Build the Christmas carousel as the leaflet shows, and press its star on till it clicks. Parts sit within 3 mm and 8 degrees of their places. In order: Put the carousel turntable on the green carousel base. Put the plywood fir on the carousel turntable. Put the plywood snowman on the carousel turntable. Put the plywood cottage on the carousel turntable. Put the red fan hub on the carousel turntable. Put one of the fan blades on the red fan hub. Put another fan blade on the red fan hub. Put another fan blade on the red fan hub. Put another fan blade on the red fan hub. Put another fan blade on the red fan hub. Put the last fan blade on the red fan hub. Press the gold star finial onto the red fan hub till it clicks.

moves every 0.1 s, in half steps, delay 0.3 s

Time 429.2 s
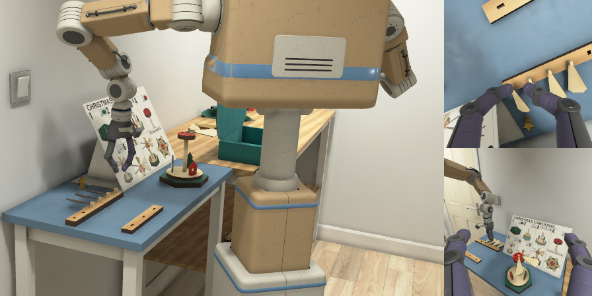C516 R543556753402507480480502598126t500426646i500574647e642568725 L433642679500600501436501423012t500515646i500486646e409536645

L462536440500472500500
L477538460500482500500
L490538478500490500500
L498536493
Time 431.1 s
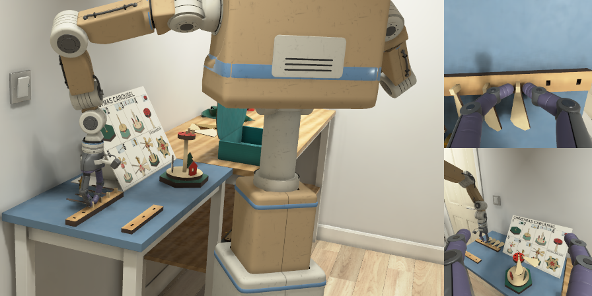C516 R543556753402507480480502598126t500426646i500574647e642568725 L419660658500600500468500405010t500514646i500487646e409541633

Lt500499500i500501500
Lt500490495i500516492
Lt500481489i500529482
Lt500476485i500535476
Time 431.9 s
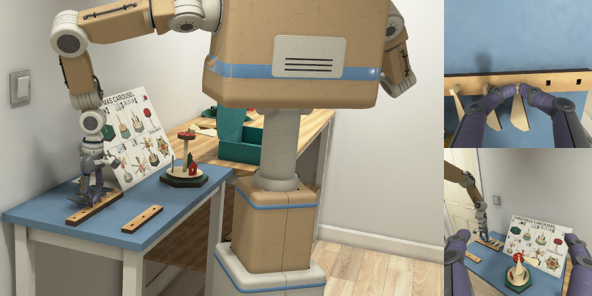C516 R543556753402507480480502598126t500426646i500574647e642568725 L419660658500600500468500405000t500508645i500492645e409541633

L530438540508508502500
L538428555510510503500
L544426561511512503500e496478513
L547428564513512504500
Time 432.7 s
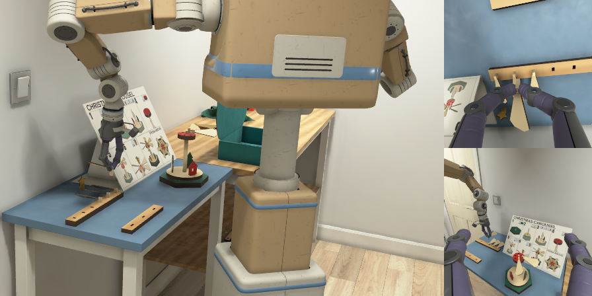C516 R543556754402507480480502598126t500426646i500574647e642567725 L430637675497599512457510410000t500508645i500492645e407532631

L555468579511512503500
L557472582513512504500e523500590
L559476582513512504500
L559476582511512503500
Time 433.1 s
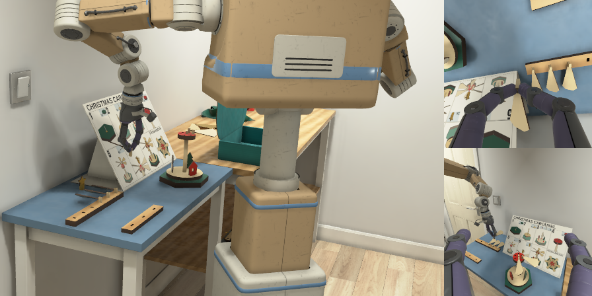C516 R543556754402507480480502598126t500426646i500574647e642567725 L441627693496598521448516416000t500508645i500492645e408533643

L559474582511512503500
L557474582513512504500
L556476584513512504500
L558476584513514504500
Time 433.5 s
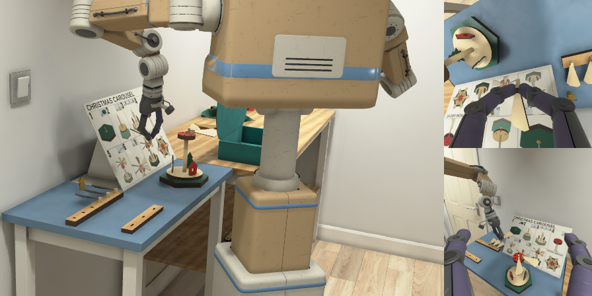C516 R543556754402507480480502598126t500426646i500574647e642568725 L454622711496595530441522423000t500508645i500492645e414533662

L557474582511514503500
L554474577511512503500e548490556
L546486564512510502500e542496542
L534502548510506501500
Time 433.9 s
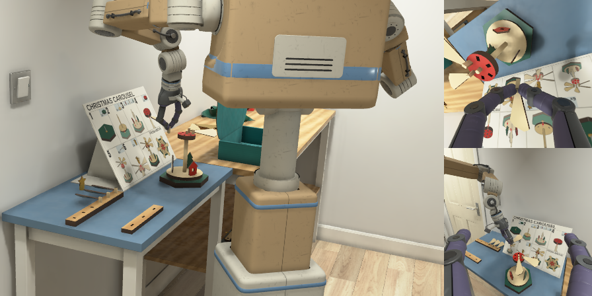C516 R543556754402507480480502598126t500426646i500574647e642568725 L466617730497592539433526431000t500508645i500492645e423533677

L518516524
L507522506502502501500
L499518498
hold
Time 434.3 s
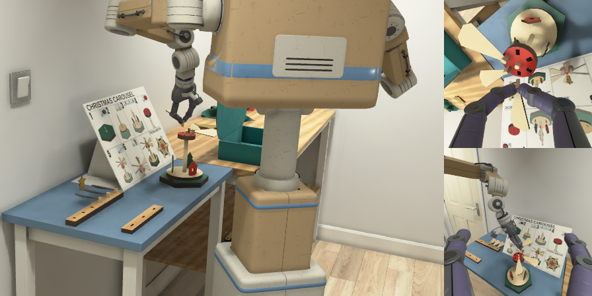C516 R543556754402507480480502598126t500426646i500574647e642568725 L475616743498589545428530437000t500508645i500492645e432532687

hold
hold
hold
hold
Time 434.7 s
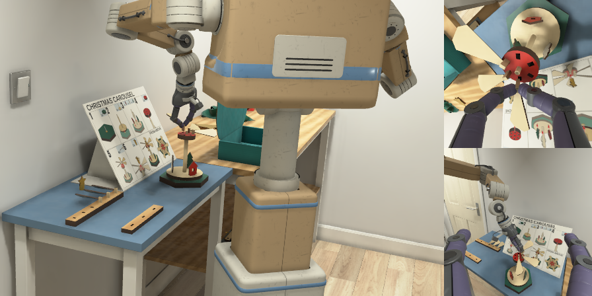C516 R543556754402507480480502598126t500426646i500574647e642568725 L475619744498589545428530437000t500508645i500492645e433535687

L499498496
hold
L499498496
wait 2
L499502498501502498500
L498506499501506498500
L497506495
L498502493498502499500
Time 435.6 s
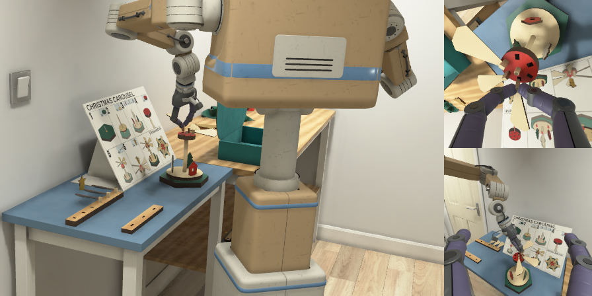C516 R543556754402507480480502598126t500426646i500574647e642568725 L475619743498589545428530437000t500508645i500492645e433535687

L501498498485500500500
L500496506470498501500
L501496511463498504500
L501498511463498504500
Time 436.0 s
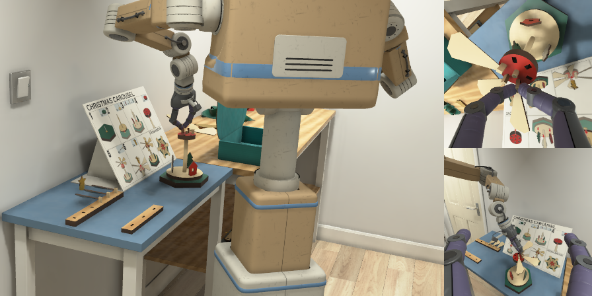C516 R543556754402507480480502598126t500426646i500574647e642568725 L475621743500590545426530439000t500508645i500492645e432536686

L501498511466498502500
L501500511468498501500
L498504506478500497500
L498504501489500495500
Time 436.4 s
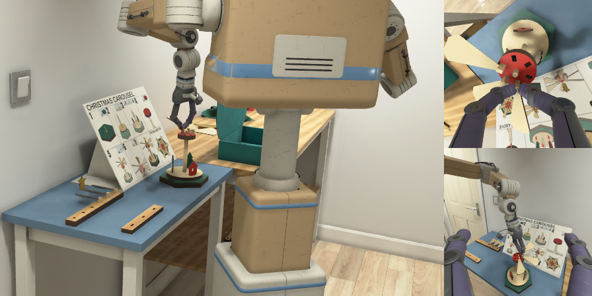C516 R543556754402507480480502598126t500426646i500574647e642568725 L475621745498598522427513433000t500508645i500492645e442532694

L496506499
L497504497
L497500495500500500500
hold
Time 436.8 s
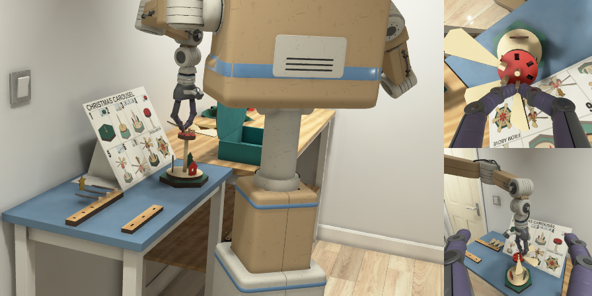C516 R543556754402507480480502598126t500426646i500574647e642568725 L475622746500600505427503432000t500508645i500492645e452532699

hold
hold
hold
hold
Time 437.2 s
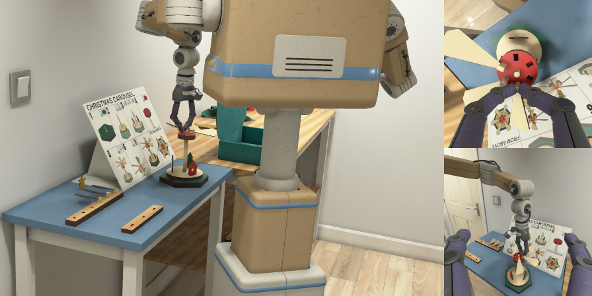C516 R543556754402507480480502598126t500426646i500574647e642568725 L475623746500600505427503431000t500508645i500492645e452532699

hold
hold
hold
hold
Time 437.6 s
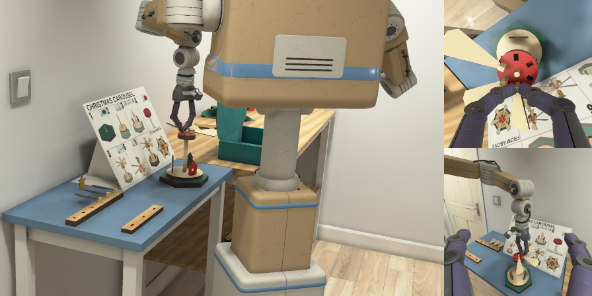C516 R543556754402507480480502598126t500426646i500574647e642568725 L475623746500600505427503431000t500508645i500492645e452532699

hold
hold
L502498499500516500500
L504498501500530500500
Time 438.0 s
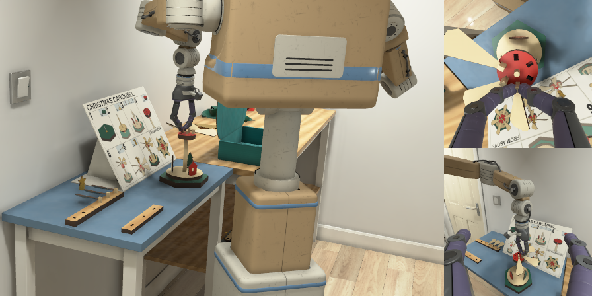C516 R543556754402507480480502598126t500426646i500574647e642568725 L475623746500600505427503431000t500508645i500492645e452532699

L504496501500534500500
L502496499500534500500
L504498499500536500500
L504498499500536500500
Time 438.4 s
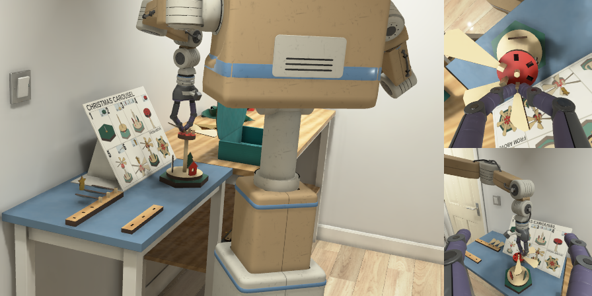C516 R543556754402507480480502598126t500426646i500574647e642568725 L476623747501600504420503440000t500508645i500492645e453532700

L505496497500534500500
L505496497501534498500
L505498497501534498500
L505498497500536500500
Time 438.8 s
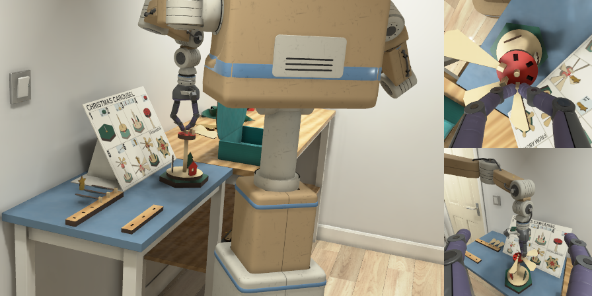C516 R543556754402507480480502598126t500426646i500574647e642568725 L477623748502600504407503463000t500508645i500492645e454531701

L505498497500536500500e515486505
L505498497500534500500
L505496497502534501500
L506496495502534501500
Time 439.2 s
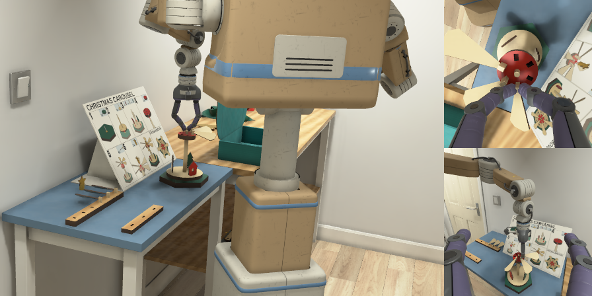C516 R543556754402507480480502598126t500426646i500574647e642568725 L478623748503600503401503488000t500508645i500492645e456530701

L504496495500536500500
L504498495500534500500
L504498495500520500500
hold
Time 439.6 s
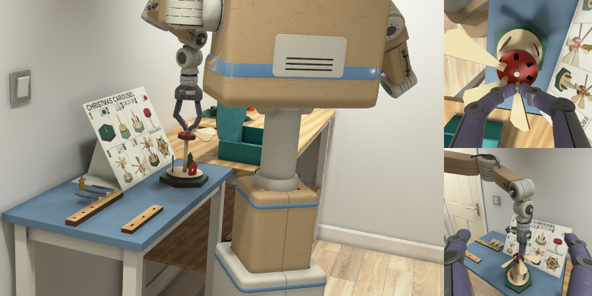C516 R543556754402507480480502598126t500426646i500574647e642567725 L479623748504600503401503514000t500508645i500492645e457527702

hold
hold
hold
hold
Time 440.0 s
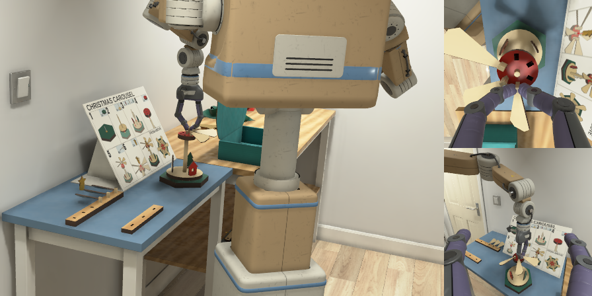C516 R543556754402507480480502598126t500426646i500574647e642567725 L480623748504600502405503530000t500508645i500492645e458526702

L497498495
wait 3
Lt500489494i500519490
Lt500501500i500501500
Lt500502500i500498500
Lt500502500i500497500
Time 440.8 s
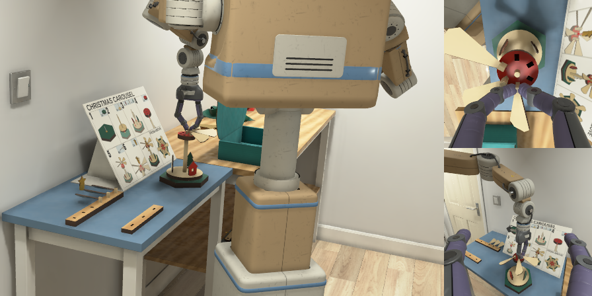C516 R543556754402507480480502598126t500426646i500574647e642567725 L480623748504600502404503529000t500508645i500492645e458526702

hold
hold
L499486496
L497464495
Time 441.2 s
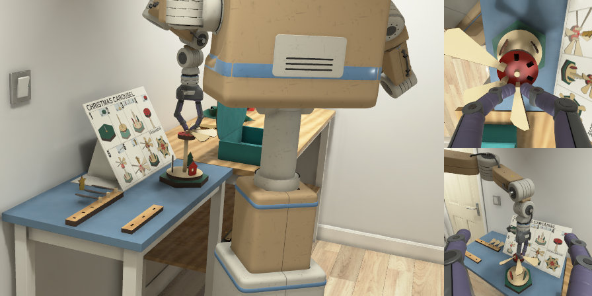C516 R543556754402507480480502598126t500426646i500574647e642567725 L480623748504600502404503529005t500511645i500489646e458526702

L489456482500494500500t500501500i500499500
L471464458500482500500t500502501i500498501
L458480439498470499500t500503501i500498501
L450490431498466499500
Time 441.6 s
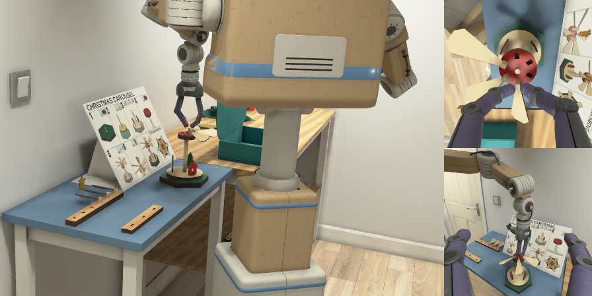C516 R543556754402507480480502598126t500426646i500574647e642567725 L480619747504600502404503529006t500511645i500489646e457524702

L447500426498464499500i500499500
L449510426498464499500i500499500
L450518429498464499500
L452526429498462499500
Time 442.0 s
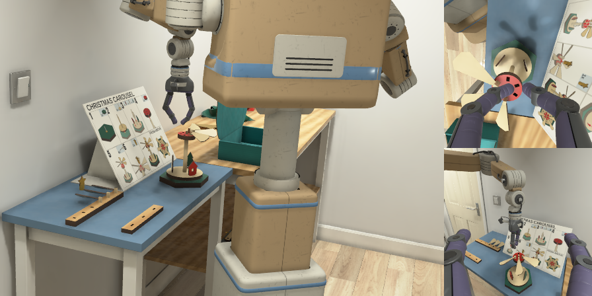C516 R543556754402507480480502598126t500426646i500574647e642567725 L471615735503600503400503507011t500514646i500487646e442521695

L454532432498462501500
L454536432498464501500e461520455
L455536434498464499500e463518451
L455538434498464499500
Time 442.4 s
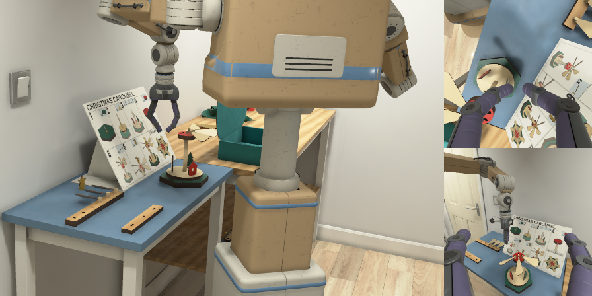C516 R543556754402507480480502598126t500426646i500574647e642567725 L460620720503600503402503480012t500514646i500486646e428525684

L454538436498464499500
L453538434498464499500
L453538434499464502500
L455538434499464502500
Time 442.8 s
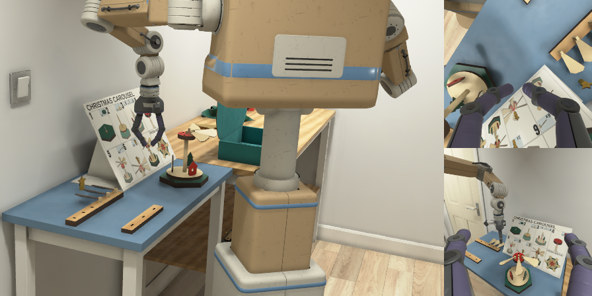C516 R543556754402507480480502598126t500426646i500574647e642567725 L450629707502600502411502454012t500514646i500486646e419529673

L456538432499462502500
L455538434500462500500
L456536437500464500500
L456536437498464499500
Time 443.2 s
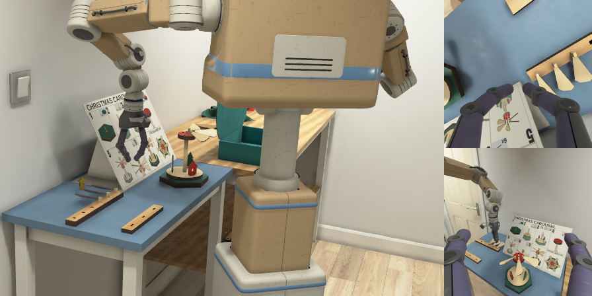C516 R543556754402507480480502598126t500426646i500574647e642567725 L440638693501600501427501431012t500514646i500486646e413534660

L455538434498464501500
L456536437499466502500e495504461
L460538444500470500500
L474542461500478500500
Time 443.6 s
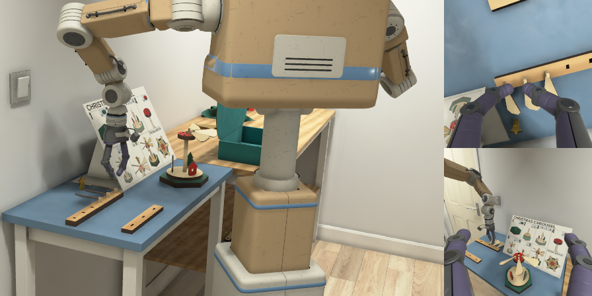C516 R543556753402507480480502598126t500426646i500574647e642567725 L430646679501600500449501414012t500514646i500486646e410537647

L486542477500486500500
L497538491
L501524498
L502508499
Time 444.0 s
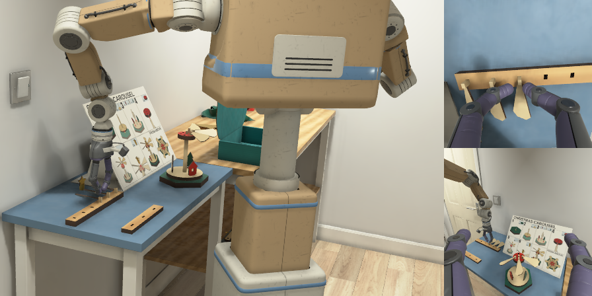C516 R543556753402507480480502598126t500426646i500574647e642567725 L422656669500600500467500406012t500514646i500486646e409539640

L502500499
hold
hold
hold
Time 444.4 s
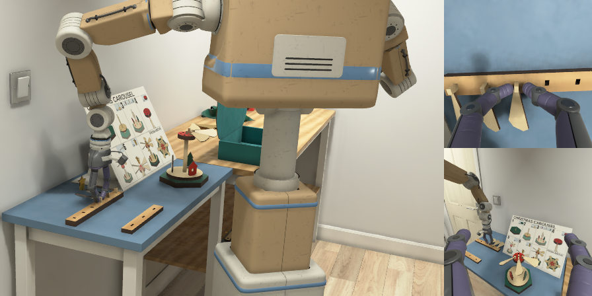C516 R543556754402507480480502598126t500426646i500574647e642567725 L422661669501600500468500405012t500514646i500486646e411543642

hold
L504496501
hold
L504496501
L502496501
hold
Lt500495500i500504500
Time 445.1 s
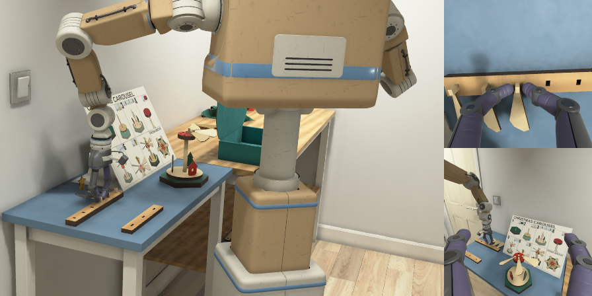C516 R543556753402507480480502598126t500426646i500574647e642567725 L422661669500600500468500405012t500514646i500486646e411543642

Li500505500
Lt500495500
Lt500495500i500505500
Lt500496498i500506497
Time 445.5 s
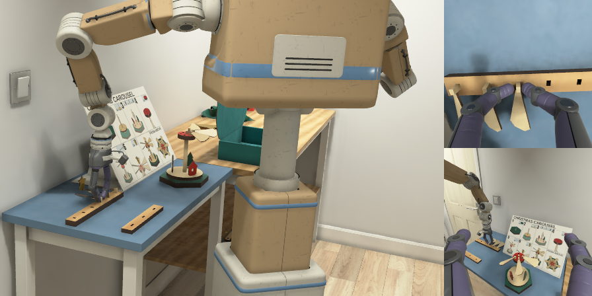C516 R543556753402507480480502598126t500426646i500574647e642567725 L422661669500600500468500405008t500512646i500488647e411543642

Lt500487493i500521489
Lt500478487i500533479
Lt500476485i500535477
Lt500476486i500535477
L502486499t500476486
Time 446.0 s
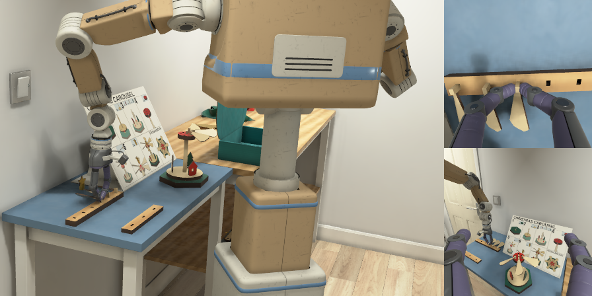C516 R543556753402507480480502598126t500426646i500574647e642567725 L422661669500600500468500405001t500509646i500491646e411543642

L502472501
L511456512504504501500
L524444526508506502500
L532434539509510505500
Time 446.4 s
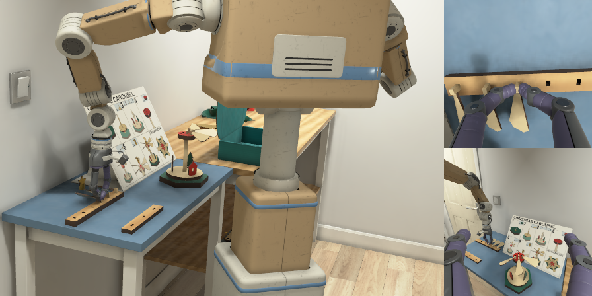C516 R543556753402507480480502598126t500426646i500574647e642567725 L422660669500600500468500405000t500508645i500492646e410542641

L539424551511512505500
L545422559513514504500
L548426563513514504500e499478531
L553434566513514504500e504482549
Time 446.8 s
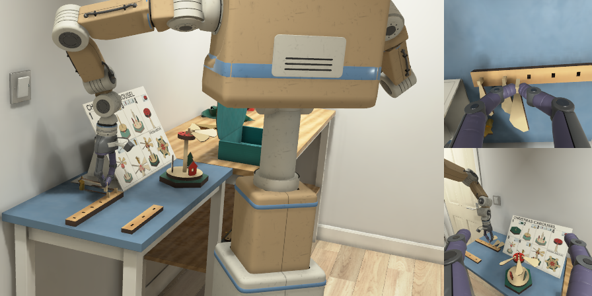C516 R543556753402507480480502598126t500426646i500574647e642567725 L426649674499600505464504407000t500507645i500492646e409537639

L554442571513514504500
L557454576513514504500
L560464579513514504500
L562470579513514504500
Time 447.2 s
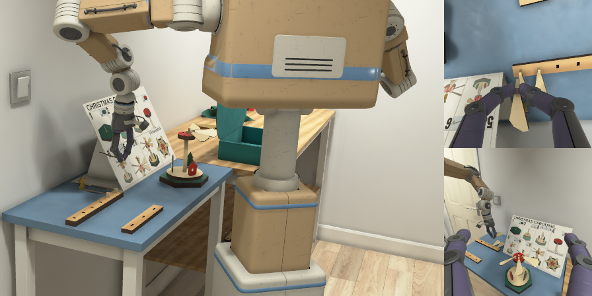C516 R543556753402507480480502598126t500426646i500574647e642568725 L436633688496599515454512412000t500507645i500492646e408532644

L561470581513514504500
L559472581513514504500e539496579
L560472579513514504500e540490575
L560472579515514505500
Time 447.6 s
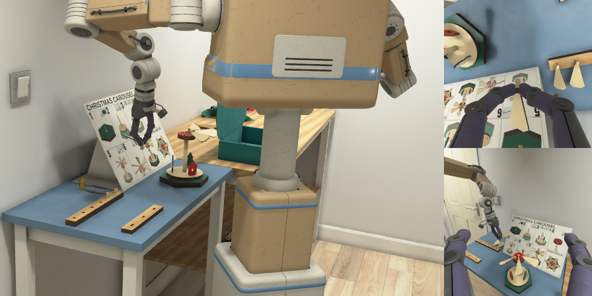C516 R543556754402507480480502598126t500426646i500574647e642568725 L448625706496597525445519419000t500507645i500492646e413532659

L559472581515514505500
L558474578513512504500
L558474578513512504500
L546486562511510503500
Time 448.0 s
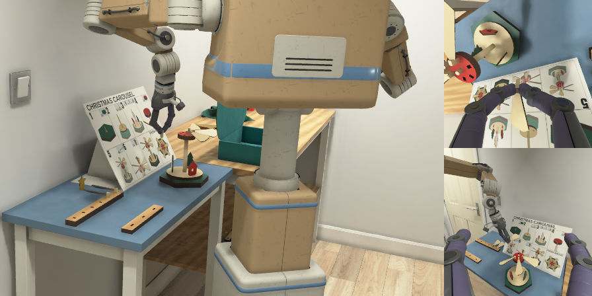C516 R543556754402507480480502598126t500426646i500574647e642567725 L462620724496593535436524427000t500507645i500492646e421531676

L533502543510508503500
L517516520
L505524504e509514505
L499516498
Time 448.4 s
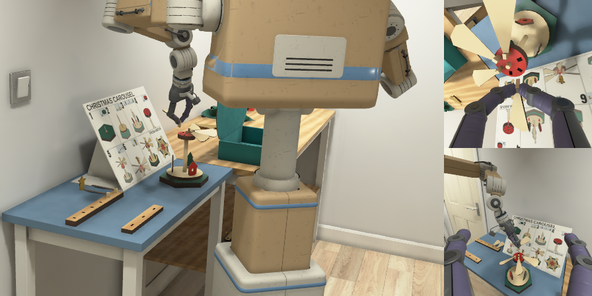C516 R543556754402507480480502598126t500426646i500574647e642568725 L473615741496590544429528435000t500507645i500492646e431531687

hold
hold
hold
hold
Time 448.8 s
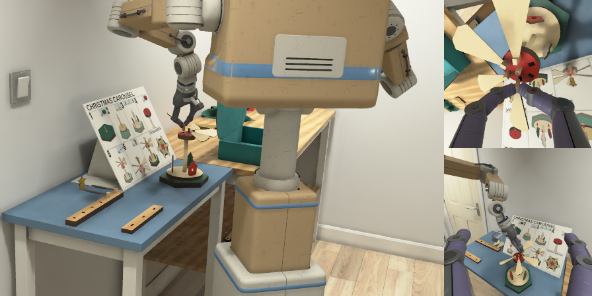C516 R543556754402507480480502598126t500426646i500574647e642567725 L476620744496589546428529437000t500507645i500492646e434533688

hold
L497498495
hold
L499498496
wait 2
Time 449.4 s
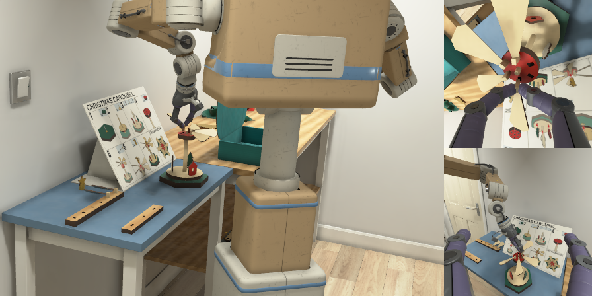C516 R543556754402507480480502598126t500426646i500574647e642567725 L475620744496589546428529437000t500507645i500492646e434533688

L501502498501504498500
L501506498501506496500
L497504495501504496500
L498500493499502498500
L501498498485500500500
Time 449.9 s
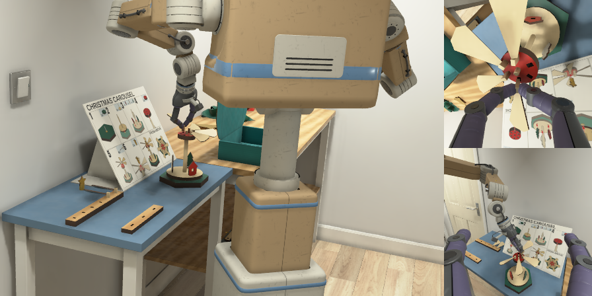C516 R543556754402507480480502598126t500426646i500574647e642567725 L475620743497589546427530438000t500507645i500492646e433534688

L500498506470498501500
L501498511463498504500
L501498511463498504500
L501500511466498502500
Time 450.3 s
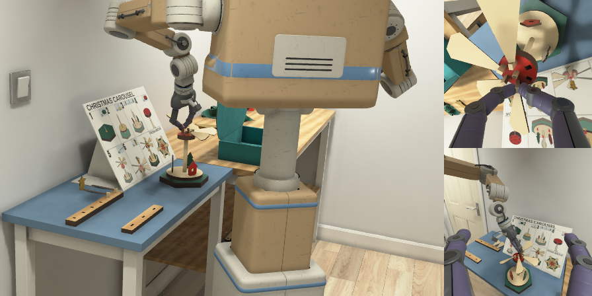C516 R543556753402507480480502598126t500426646i500574647e642567725 L475621743500591542427529438000t500507645i500492646e433534687

L500500508468498503500
L498502506475500499500
L497504503485500493500
L496504499
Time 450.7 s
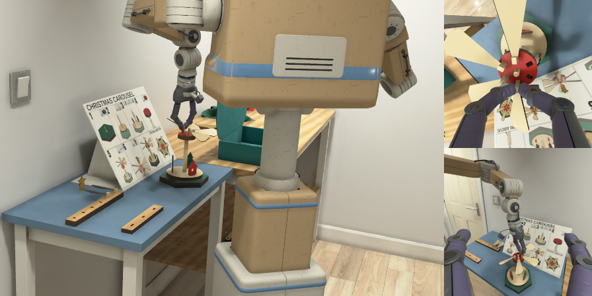C516 R543556754402507480480502598126t500426646i500574647e642567725 L475622745497598517427510432000t500507645i500492646e445531696

L497504497
hold
L501498498501500498500
hold
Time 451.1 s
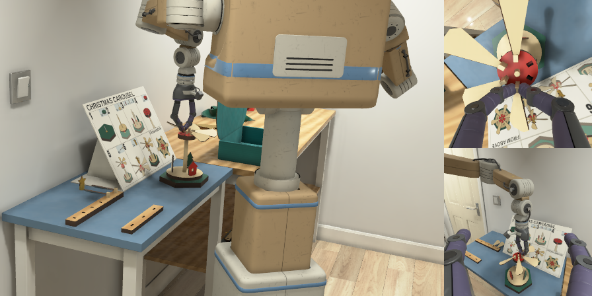C516 R543556754402507480480502598126t500426646i500574647e642567725 L475623746500600504428503431000t500507645i500492646e452531700

L499498496
hold
hold
hold
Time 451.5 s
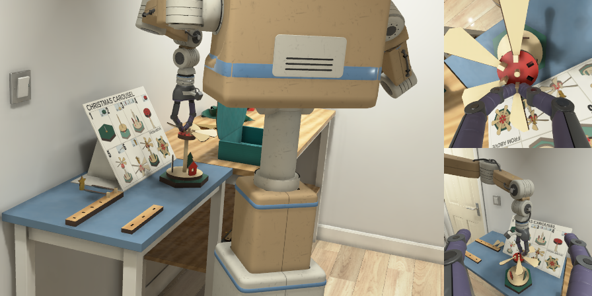C516 R543556754402507480480502598126t500426646i500574647e642567725 L475623747501600504427504431000t500507645i500492646e453531700

hold
hold
hold
hold
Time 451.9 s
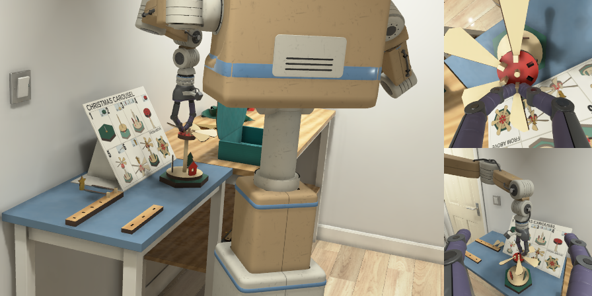C516 R543556754402507480480502598126t500426646i500574647e642567725 L475623746501600505428504431000t500507645i500492646e452531700

hold
hold
L501498498500516500500
L502498501500532500500
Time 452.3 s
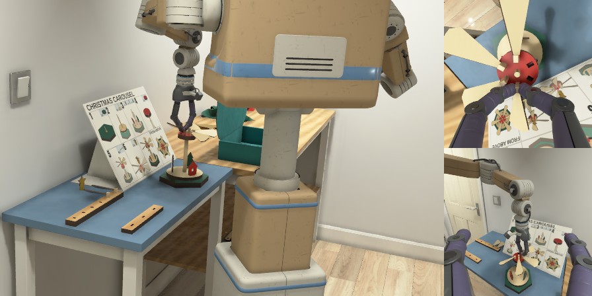C516 R543556754402507480480502598126t500426646i500574647e642567725 L475623746501600505428504431000t500507645i500492646e452531700

L504496501500540500500
L504496501502540501500
L504496501502538501500
L504496499500538500500
